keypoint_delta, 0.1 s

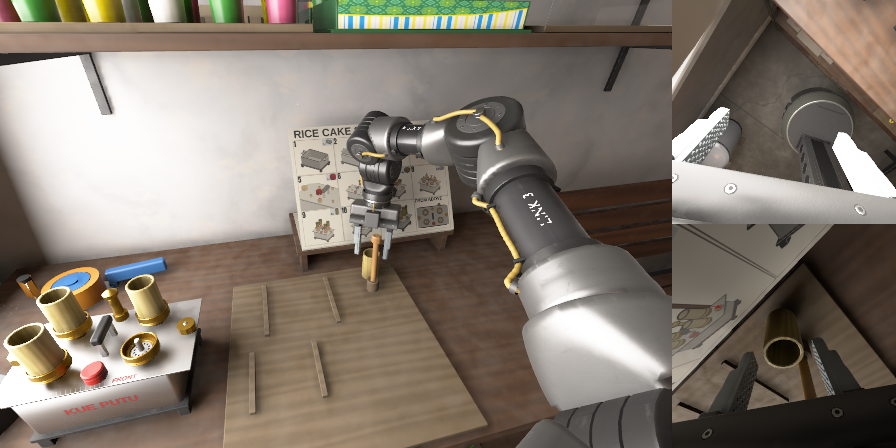R 87 454 611, -5 98 -17, 95 0 -30, 58. L -502 260 -57, 0 100 0, 76 0 65, 110. Base. Head -34 32. Camera 541, 0 53 85, 100 0 0

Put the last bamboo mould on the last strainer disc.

R500520500499499500499499500 L500500500 B500500500
